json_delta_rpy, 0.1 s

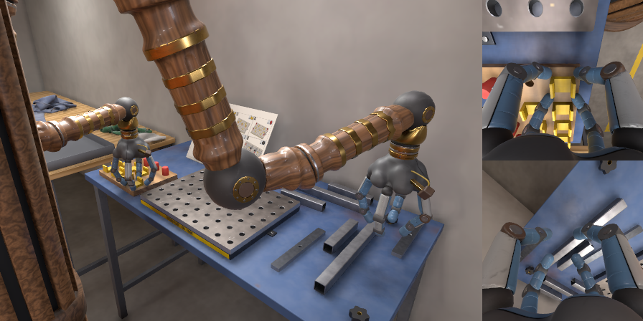R 574 -488 1005, 0 0 -100, 0 100 0, 59, tips 0 -40 179, 39 0 179, 0 40 179, -40 0 179. L 388 369 891, 0 0 -100, -71 -71 0, 61, tips 0 40 179, 40 0 178, 0 -40 179, -40 0 179. Base. Camera -163 -663 1454, 69 61 -39, 67 -74 1

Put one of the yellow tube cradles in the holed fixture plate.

{"right": {"grip": 0.31}, "left": {"thumb": {"thumb_x": 0.0, "thumb_y": -1.0, "thumb_z": 0.0}, "index": {"index_x": -1.2, "index_y": 0.0, "index_z": -0.1}, "middle": {"middle_x": 0.1, "middle_y": 1.2, "middle_z": -0.1}, "ring": {"ring_x": 1.2, "ring_y": 0.0, "ring_z": -0.1}}}
